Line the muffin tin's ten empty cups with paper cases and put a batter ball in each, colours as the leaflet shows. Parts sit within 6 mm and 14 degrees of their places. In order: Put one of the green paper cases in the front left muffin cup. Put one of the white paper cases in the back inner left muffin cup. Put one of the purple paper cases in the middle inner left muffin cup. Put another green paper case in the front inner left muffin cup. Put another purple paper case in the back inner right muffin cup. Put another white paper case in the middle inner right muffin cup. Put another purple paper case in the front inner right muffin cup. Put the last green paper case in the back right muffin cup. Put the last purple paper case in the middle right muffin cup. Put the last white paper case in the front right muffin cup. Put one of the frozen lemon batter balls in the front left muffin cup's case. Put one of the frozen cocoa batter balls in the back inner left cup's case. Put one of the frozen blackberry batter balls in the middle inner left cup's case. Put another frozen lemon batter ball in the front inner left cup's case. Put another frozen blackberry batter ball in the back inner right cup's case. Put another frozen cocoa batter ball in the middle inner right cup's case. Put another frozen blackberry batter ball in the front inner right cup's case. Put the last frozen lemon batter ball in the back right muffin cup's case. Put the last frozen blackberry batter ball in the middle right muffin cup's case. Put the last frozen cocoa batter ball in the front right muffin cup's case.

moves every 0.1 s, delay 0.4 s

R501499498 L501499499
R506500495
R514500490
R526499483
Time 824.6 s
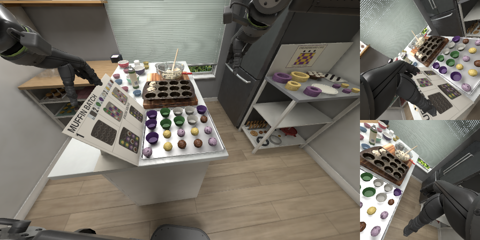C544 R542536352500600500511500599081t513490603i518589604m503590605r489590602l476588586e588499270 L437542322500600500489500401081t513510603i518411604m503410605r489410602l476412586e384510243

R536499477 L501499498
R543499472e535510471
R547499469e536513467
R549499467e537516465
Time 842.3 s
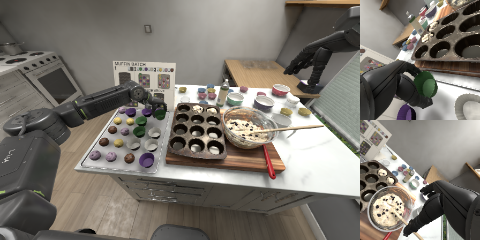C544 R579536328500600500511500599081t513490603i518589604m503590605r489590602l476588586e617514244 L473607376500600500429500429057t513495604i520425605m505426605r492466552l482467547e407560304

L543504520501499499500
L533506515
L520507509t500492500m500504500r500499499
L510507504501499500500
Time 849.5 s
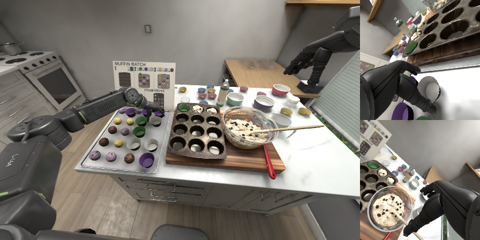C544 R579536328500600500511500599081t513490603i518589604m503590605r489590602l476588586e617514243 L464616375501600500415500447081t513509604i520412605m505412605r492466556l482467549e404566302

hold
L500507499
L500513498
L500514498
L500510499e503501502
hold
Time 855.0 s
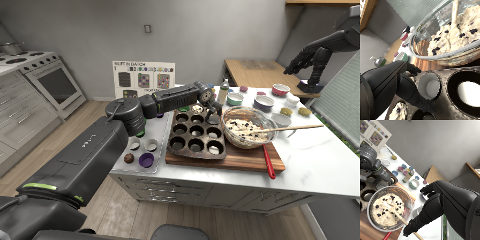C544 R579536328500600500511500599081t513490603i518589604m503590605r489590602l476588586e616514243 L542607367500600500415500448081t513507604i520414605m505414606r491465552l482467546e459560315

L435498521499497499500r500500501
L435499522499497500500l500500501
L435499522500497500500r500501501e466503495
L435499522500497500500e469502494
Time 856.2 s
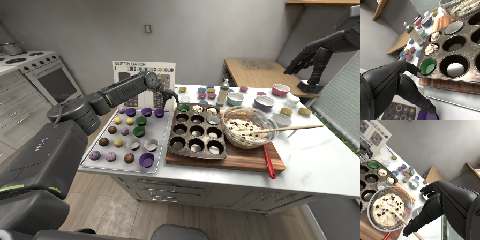C544 R579536328500600500511500599081t513490603i518589604m503590605r489590602l476588586e617514243 L483603388501600500420501440081t513509604i520413605m505412606r492466555l482468550e424559313

L492522501
L497514500
hold
hold
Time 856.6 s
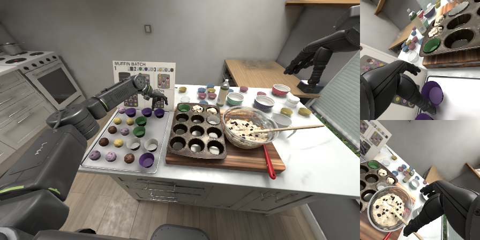C545 R579536328500600500511500599081t513490603i518589604m503590605r489590602l476588586e617514243 L468612393500600500422500438081t513509604i520413605m505412606r492466555l482468550e422564311

hold
hold
L498507497
L497513496
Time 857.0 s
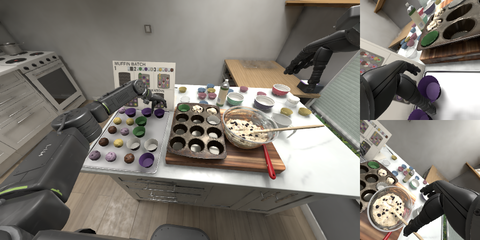C545 R579536328500600500511500599081t513490603i518589604m503590605r489590602l476588586e617514243 L467617394501600500422500437081t513509604i520413605m505412606r492466555l482468550e423567311

L497514497
L498510498
hold
hold
hold
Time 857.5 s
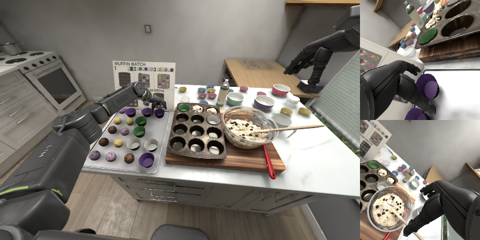C544 R579536328500600500511500599081t513490603i518589604m503590605r489590602l476588586e617514243 L466619393500600500422500437081t513509604i520413605m505412606r492466555l482468550e422568311

hold
L500499498500499500500t500493501i500508501m500505500
L500499498500498500500t500487501i500513501m500510500
Lt500487500i500513500m500511499
L500498499500498500500t500491500i500503500m500511500
L500496499t500503500i500498500m500505500
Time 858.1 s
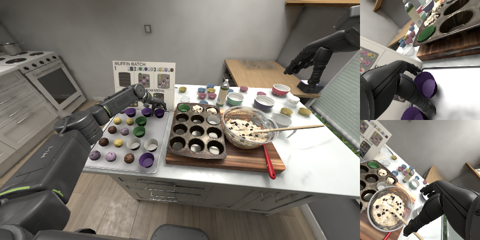C544 R579536328500600500511500599081t513490603i518589604m503590605r489590602l476588586e617514243 L466621393500600500422500437081t513509604i520413605m505412606r492466555l482468550e423569311

L500492499t500498500i499501500m500501500
L499484498t500491500i499504500m500501500r500500499l500499499e498491501
L500475498t500487500i500505500m500502500r500500497l501500498e497485502
L505463496t500491500i500505500m500503500l501500498
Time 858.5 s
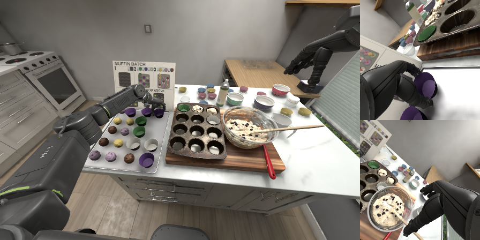C544 R579536328500600500511500599081t513490603i518589604m503590605r489590602l476588586e617514243 L466621393500600500423500436060t513497605i520424605m505424605r492466555l482468550e422569310

L512454493500501500500t500493500m500504499l501500498
L527455487t501494500r500500498l500500498
L542464480r500500498l500500498
L554478475500501500500
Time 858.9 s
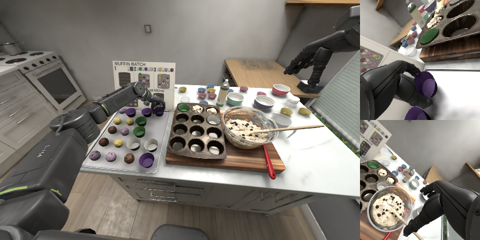C545 R579536328500600500511500599081t513490603i518589604m503590605r489590602l476588586e617514243 L466617393500600500424500435058t513495605i520424605m505425605r492466554l482467549e421567310

L561489472m500503500r500500498l500499498e515492506
L563495472e520493507
L564498471500501500500e526493509
L564500471e529496508
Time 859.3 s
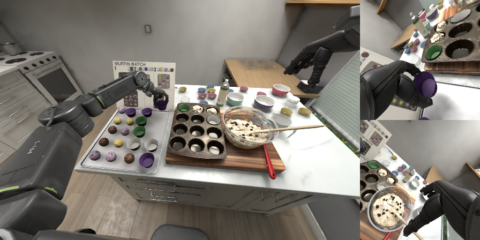C544 R579536328500600500511500599081t513490603i518589604m503590605r489590602l476588586e617514243 L474603390500600500423500436057t513495605i520425605m505426605r492466551l482467546e420560311

L563500471t500493500r500499499l500499499e531497507
L558504473e533499507
L551509476500501499500
L538516482
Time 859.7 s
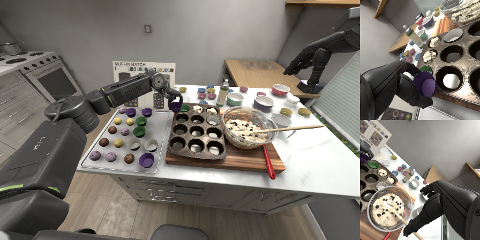C544 R579536328500600500511500599081t513490603i518589604m503590605r489590602l476588586e617514243 L495601381500600500423500436057t513495605i520425605m505426605r492466549l482466544e425557313

L525519488
L512518493
L504513496
hold
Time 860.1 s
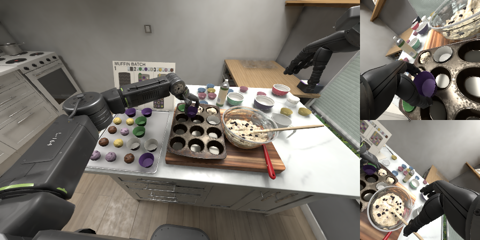C544 R579536328500600500511500599081t513490603i518589604m503590605r489590602l476588586e616514243 L516602372499600500423500437057t513495605i520425605m505426605r492465549l482466544e436556316

L499502499501500500500
L499500499
hold
hold
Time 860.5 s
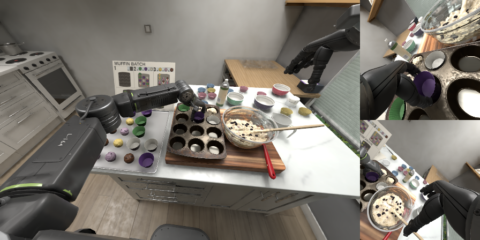C545 R579536328500600500511500599081t513490603i518589604m503590605r489590602l476588586e616514243 L523607369500600500422500437057t513495605i520425605m505426605r492465548l482465544e440559316

hold
hold
hold
L498499499
